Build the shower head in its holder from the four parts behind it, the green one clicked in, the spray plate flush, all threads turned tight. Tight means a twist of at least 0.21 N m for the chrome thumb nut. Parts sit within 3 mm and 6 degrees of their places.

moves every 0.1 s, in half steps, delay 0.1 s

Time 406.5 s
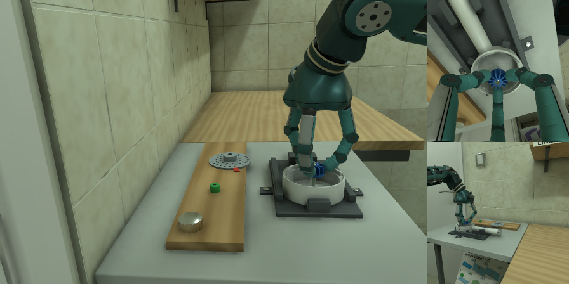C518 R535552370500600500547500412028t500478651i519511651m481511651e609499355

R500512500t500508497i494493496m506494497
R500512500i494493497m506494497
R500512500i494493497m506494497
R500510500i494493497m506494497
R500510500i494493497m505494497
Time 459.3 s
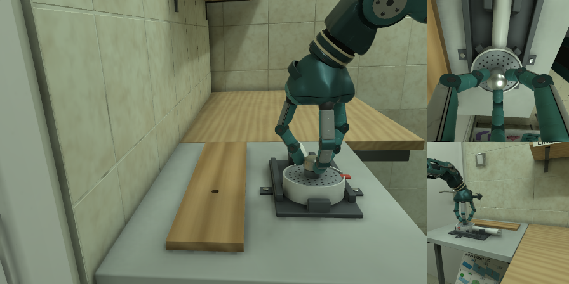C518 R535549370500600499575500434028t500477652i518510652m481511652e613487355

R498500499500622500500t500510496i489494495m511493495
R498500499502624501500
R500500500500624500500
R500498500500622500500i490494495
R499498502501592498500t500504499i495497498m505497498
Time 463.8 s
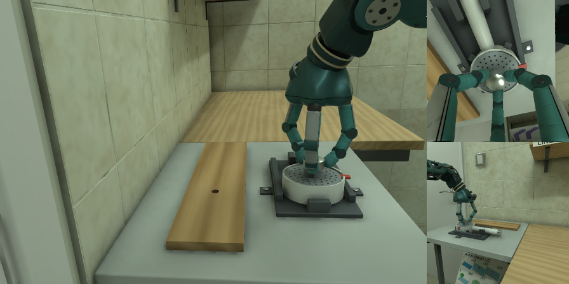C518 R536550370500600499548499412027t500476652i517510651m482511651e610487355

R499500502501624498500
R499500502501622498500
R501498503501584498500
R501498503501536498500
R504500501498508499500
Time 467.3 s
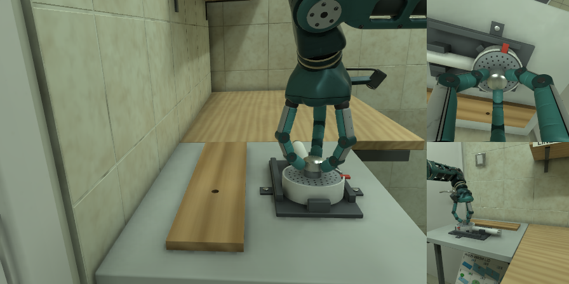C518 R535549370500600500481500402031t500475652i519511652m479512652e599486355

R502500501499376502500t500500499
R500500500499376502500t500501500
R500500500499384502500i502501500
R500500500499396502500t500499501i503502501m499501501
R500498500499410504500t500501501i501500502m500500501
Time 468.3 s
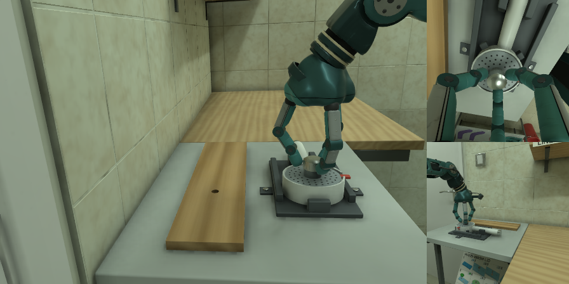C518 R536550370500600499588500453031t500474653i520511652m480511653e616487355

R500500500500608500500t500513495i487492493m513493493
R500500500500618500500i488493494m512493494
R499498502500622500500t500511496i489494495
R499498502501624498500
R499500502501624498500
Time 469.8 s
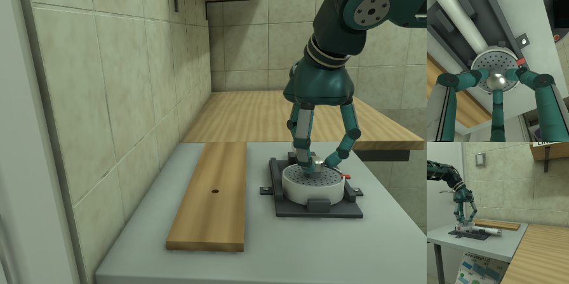C518 R536549370501600500548499412033t500474652i520512652m479512652e609487355

R498500499499402502500i502501500m499500500
R497500501499428504500t500505500i498499501m503498501
R499502502499464502500
R500502500500510500500t500505500m504498500
R502502501500554500500t500502498i497498498m503498498
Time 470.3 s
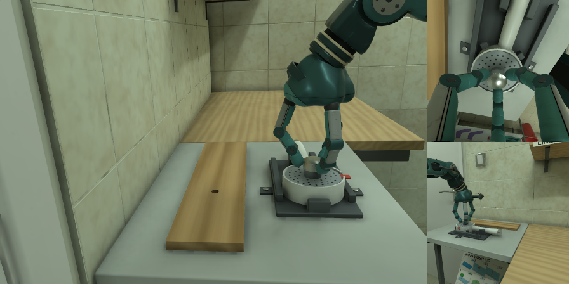C518 R535549370500600500594499466029t500477653i519511653m480511653e617486354

R502502501500582500500t500506497i492495496m508495496
R500502500500600500500t500510495i488493493m512493493
R500500500500616500500
R500500500500622500500
R500500500501624498500i490494495
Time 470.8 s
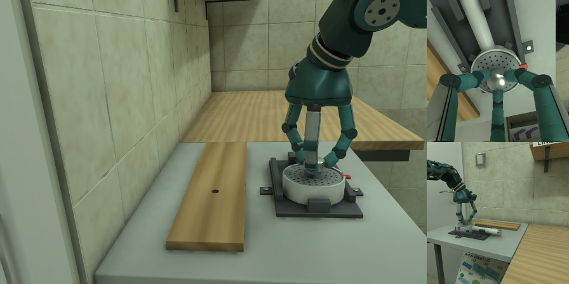C518 R535550370500600499537499407026t500478652i518510651m481511651e606487355

R500500500501624498500
R500498500501620498500
R502498501501584498500
R501498503501536498500
hold
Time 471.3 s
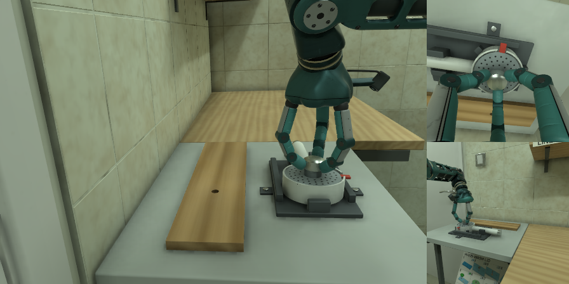C518 R535550370500600500448500414026t500478652i518510651m481511651e592485355

hold
R502498501500500500500t500506498i494496497m507496497
R500498500500492500500t500501500i499499500m501499500
R500498500500450500500t500499500i501500500m499500500
R500498500498404499500t500499500i501501500m499501500
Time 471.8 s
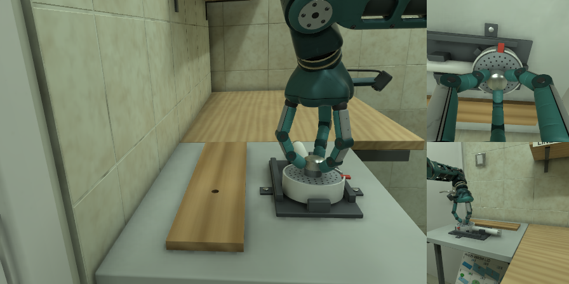C518 R535550370500600500449500414028t500477652i518511652m481511652e592485355

R502498501500380500500t500498499i501501499m499501499
R502498501499376502500
R503500499499376502500t500499500i501500500
R500500500499380502500
R500500500501390503500
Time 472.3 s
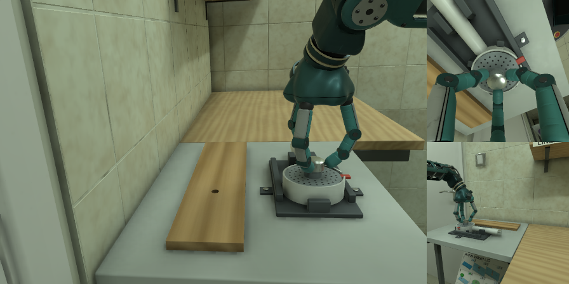C518 R536549370501600499544499410032t500475651i520512651m479512651e609487355

R497498501501400503500
R497498501499420502500t500503501i498499501m501499502
R499502502499456502500t500499501i497498501
R502504501499500502500m502499501
R503502499500546500500t500503499i497498499m503498499
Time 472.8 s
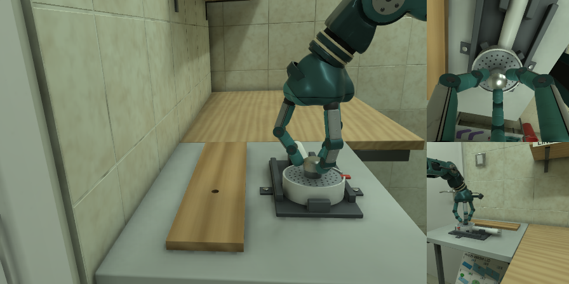C518 R535550370500600500594500467031t500475653i519511653m479512653e617486354

R500500500500578500500t500512496i489494494m512493494
R497500501500598500500t500519492i481489488m520489488
R498500499500612500500t500520491i478487486m522487486
R498498499500620500500t500518491i479488487
R498498499500624500500t500518491
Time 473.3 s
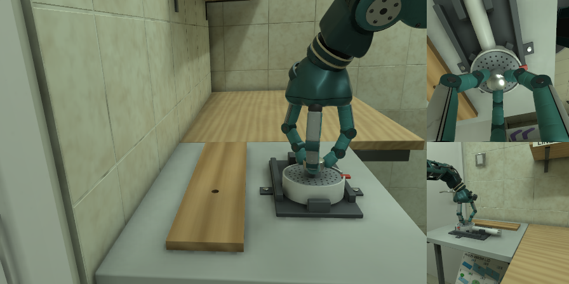C518 R535550370500600499541499409025t500477652i517510651m482510651e607487355

R500500500501624498500
R500500500501622498500
R499498502501592498500
R501498503501544498500
hold
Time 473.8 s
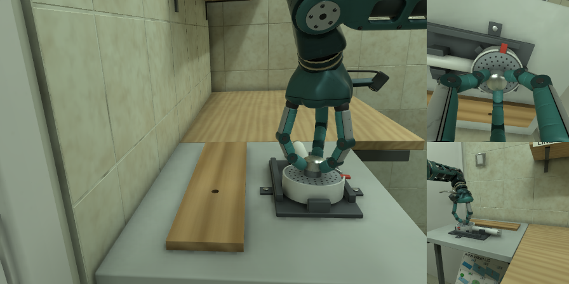C518 R535550370500600500449500414025t500478652i517510651m482510651e592485355

hold
R502498501498500499500t500513495i485492492m515492492
R502498501498492499500t500504499i495497498m505497498
R500498500500450500500t500499500i501500500m499500500
R502500501500404500500i501501500
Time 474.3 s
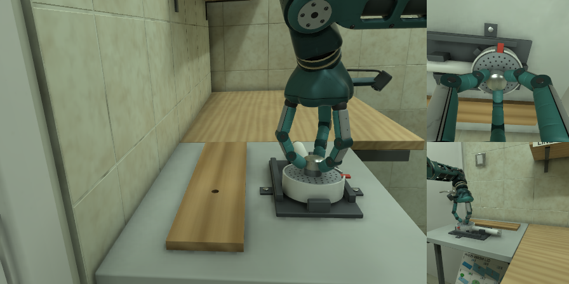C518 R535549370500600500452500412027t500477652i518510652m481511651e594485355

R502498501500380500500t500498500i501501500m499501500
R502498501499376502500t500498500i501501500m499501500
R502500501499376502500
R502500501499378502500t500500499i500500499
R500500500499388502500m500500499
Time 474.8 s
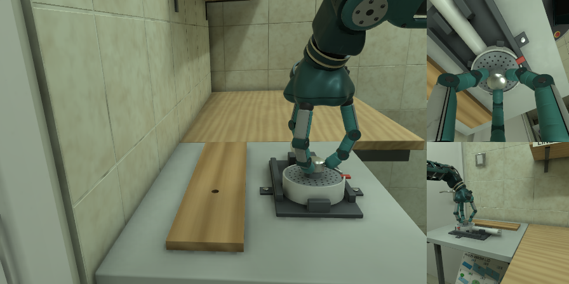C518 R536549370501600499544499410032t500474652i520511652m479512652e608487355

R497498501499400502500
R497498501501422504500t500503501i498499501m502499501
R499500502501458504500
R500504500500500500500t500503501
R501504498498544499500t500502499i498499499m503499499
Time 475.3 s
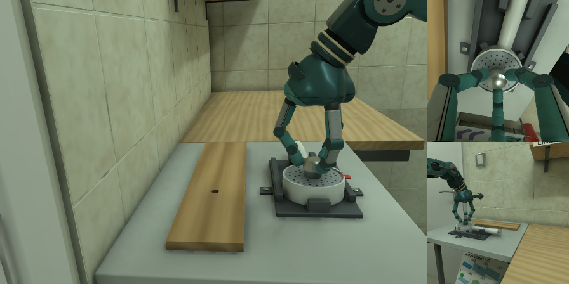C518 R535549370500600500594500466030t500476653i519511652m479512653e617486354

R500502500500576500500t500509496i489494494m512493494
R500500500500598500500t500516492i481489489m519489489
R500500500500612500500t500518491i479488487m522487487
R498500499500622500500i479488488
R498498499501624498500m522487487
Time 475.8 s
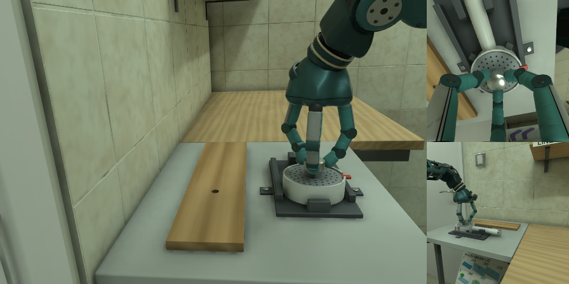C518 R536550370500600499542499409026t500478651i517510651m481511652e607487355

R498498499501624498500
R500498500501624498500t500518492
R501498503501594498500
R501498503501546498500
hold
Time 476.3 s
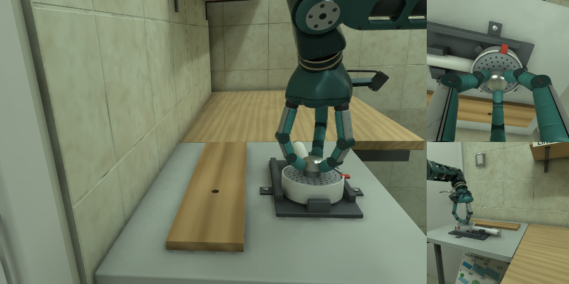C518 R535550370500600500453500412025t500479651i516509651m481511652e593485355

hold
Rt500516493i481489489m521487488
Rt500508497i490495495m511494495
R502498501500494500500t500500499i500500501m500500501
R502498501500454500500t500499500i501500500m499500500
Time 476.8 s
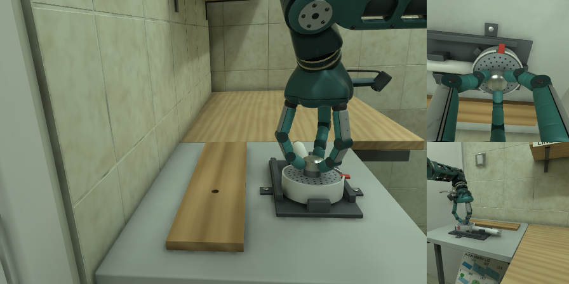C518 R535550370500600500449500414026t500478652i517510651m481511652e592484355

R502498501498408499500t500498500i501501500m499501500
R502498501498384499500t500498500i501501499m499501499
R502498501499386502500t500503499i496498498m505497498
R500500500501426503500t500512496i485492494m516491493
R498502499501480503500t500520491i477486487m525485486
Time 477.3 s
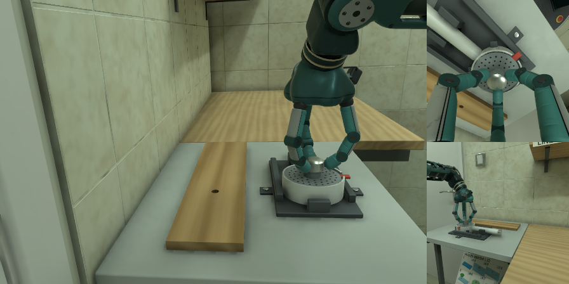C518 R536549370500600500528499404029t500477652i518510651m479512652e607487355

R498504499500544500500t500521490i474485484m528484483
R498502499500594500500
R500502500500618500500m526485484
R499500502500616500500i477486485
R501498503501578498500
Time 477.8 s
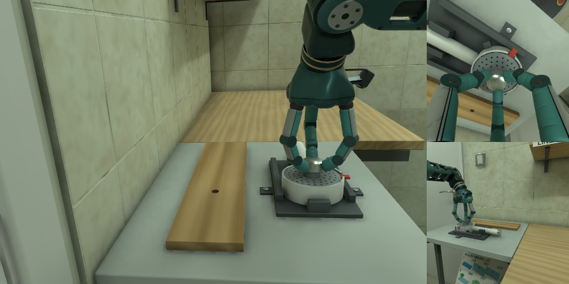C518 R535550369500600499469499405024t500478652i514508650m480511652e594485355

Rt500520490i480488487m526485484
hold
R502500505500504500500
Rm525485485
hold
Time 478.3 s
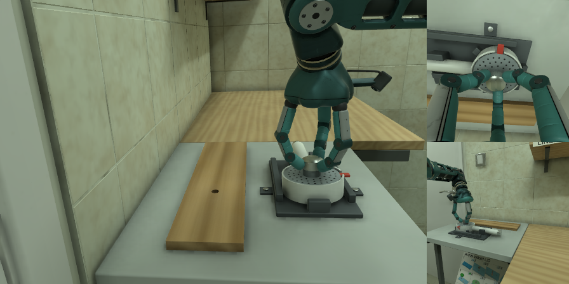C518 R535550370500600500449500414025t500478651i515508650m480512652e592485355

Rt500515493i484491491m520488489
Rt500505498i494497497m507496497
R501498503500494500500t500499500i501500500m499500500
R501498503500452500500t500499500
R501498503498408499500t500498500i501500500m499501500
R502498501500384500500t500498500i501500500m499501500
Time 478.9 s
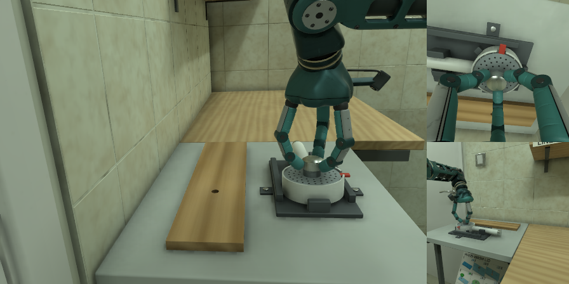C518 R535550370500600500460500408029t500477652i517510651m478513652e594485355

R500498500499386502500t500503499i497498499m505497498
R500500500502426501500t500513495i485491492m517490492
R499504502502480501500t500521491i475486485m526485485
R498504499499544502500t500521490i476486484m526485484
R498502499499594502500t500521489i476486484m527484483
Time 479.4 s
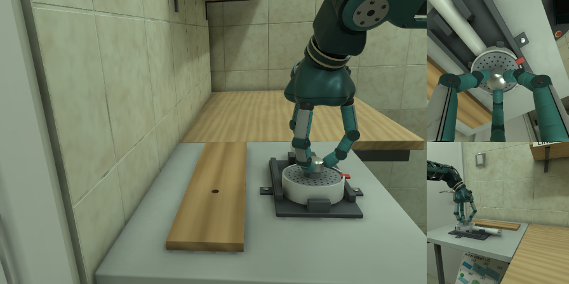C518 R536550370500600500528500404025t500478651i515509650m480512651e605486355

R497502501500620500500t500522489i475486483m528484482
R499500504501618498500i476486484
R499498504501578498500i477487485
R500500506501534498500
Ri480488487m529483482
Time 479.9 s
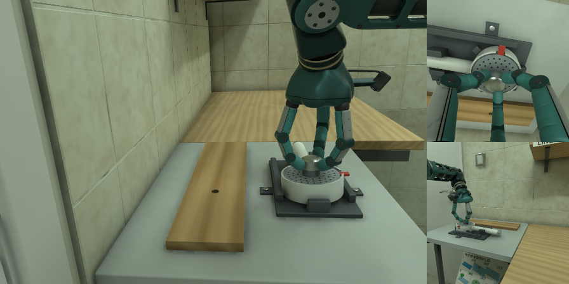C518 R535550369499600500450500413024t500478651i513507649m479512651e592485355

hold
R502500507t500517492i484491491m523486488
Rt500506498i494497497m508495497
R502498507t500499500i500500499m500500499
Rt500498500i500500499m499500500
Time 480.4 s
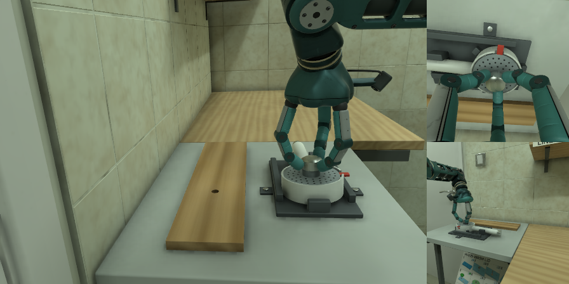C518 R535549370500600500449500414027t500478652i515509650m478513652e592485355

Rt500497500i500500499m499500499
Rt500497500i500500499m499500499
hold
R500498500t500498500i500500499m498501500
R501482498501500504500t500492501i510506501m493504501
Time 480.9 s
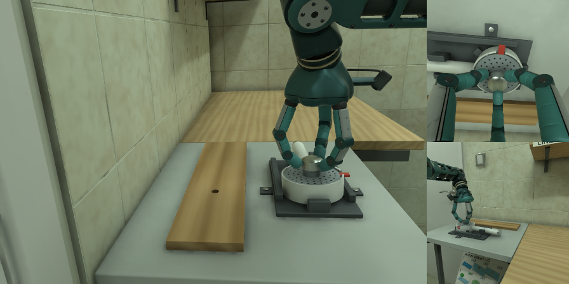C518 R535549370500600500448500415033t500474652i518510650m476514651e592485355

R501464496502494511500t500486501i519511502m488507501
R506456487509480530500t500485501i521512502m488507501
R512452477513464547500t500490500i512507501
R515442463514444539500m497502500
R513436456514430520500
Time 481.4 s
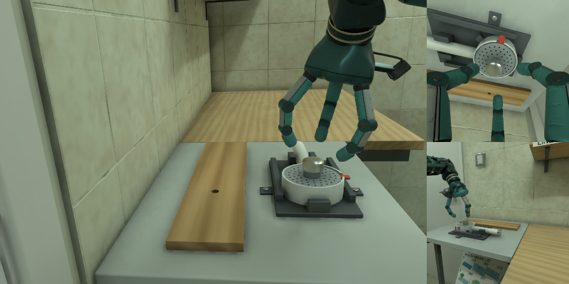C518 R536537365474596504471496404070t500457653i538522652m463521653e612487355

R509442455515428505500
R505452460513434498500
R502466469511452499500
R503480480508470503500
R503490491504486501500
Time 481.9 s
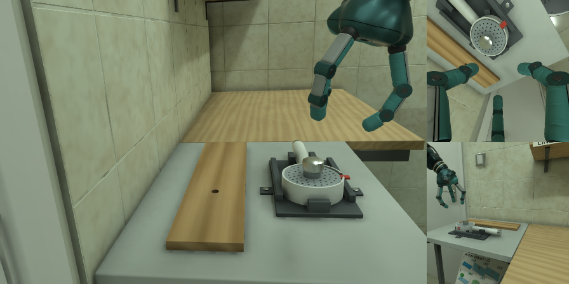C518 R538526356470595500521507402070t500457652i538522652m463521653e620486358

hold
hold
hold
hold
hold
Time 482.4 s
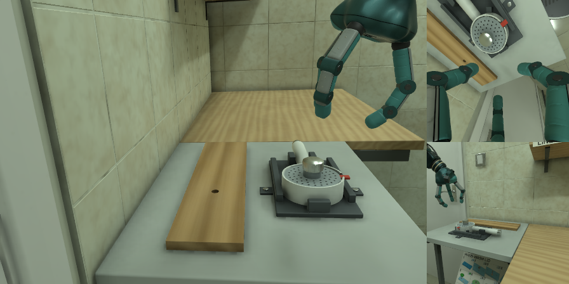C518 R538526356470595500523507403070t500457652i538522652m463521653e621486358

hold
hold
hold
hold
hold
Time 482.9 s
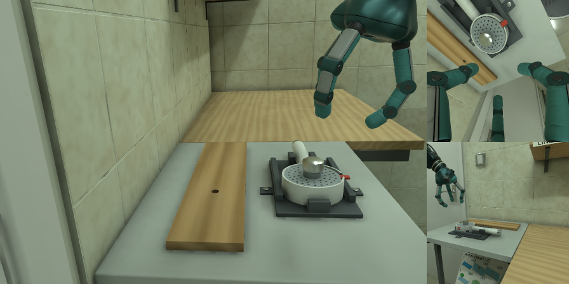C518 R538526356470595500523507403070t500457652i538522652m463521653e621486358

hold
hold
hold
hold
hold
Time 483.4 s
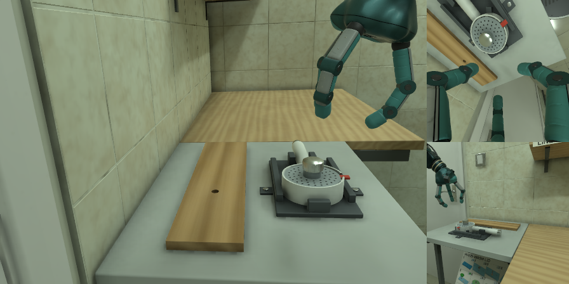C518 R538526356470595500523507403070t500457652i538522652m463521653e621486358

done
